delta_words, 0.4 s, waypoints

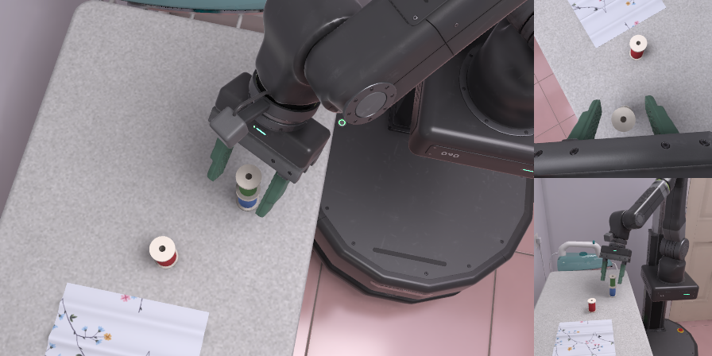R 2 672 226, -28 89 -37, -79 0 61, 58. Camera 1633, 4 94 33, 100 -5 0

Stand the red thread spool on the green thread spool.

R left 55 up 15 near 33 ccw 2 tipleft 1
